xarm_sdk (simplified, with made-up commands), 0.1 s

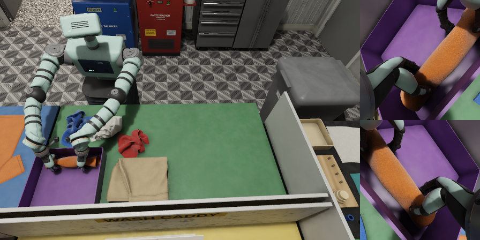R 697 -117 844, -37 -3 -93, 90 24 -37, 31, tips 13 17 104, 18 61 106, 3 61 106. L 685 31 844, -37 -3 -93, -93 8 37, 34, tips 13 -16 105, 18 -62 105, 3 -62 105. Base. Camera 1167 500 1953, -58 2 -81, -3 100 5
right.set_servo_cartesian([697.1, -117.3, 844.2, -158.5, -3.5, 103.5])
right.set_gripper_position(332)
right.move_thumb(12.9, 17.1, 104.5)
right.move_index(17.6, 61.4, 105.6)
right.move_middle(3.4, 60.9, 105.6)
left.set_servo_cartesian([685.2, 30.9, 843.9, 158.3, -3.3, -93.4])
left.set_gripper_position(355)
left.move_thumb(12.8, -15.9, 104.7)
left.move_index(18.0, -62.4, 105.3)
left.move_middle(3.1, -62.1, 105.2)
base.move(0.0, 0.0, 0.0)

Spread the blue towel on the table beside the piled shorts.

right.set_servo_cartesian([701.5, -116.9, 847.9, -161.1, -3.1, 103.2])
right.set_gripper_position(410)
right.move_thumb(12.9, 12.1, 104.5)
right.move_index(17.6, 66.4, 105.6)
right.move_middle(3.3, 66.9, 105.6)
left.set_servo_cartesian([688.5, 30.9, 846.6, 161.3, -2.7, -93.5])
left.set_gripper_position(434)
left.move_thumb(12.8, -11.0, 104.6)
left.move_index(18.0, -67.4, 105.3)
left.move_middle(3.1, -68.1, 105.2)
base.move(0.0, 0.1, 0.0)
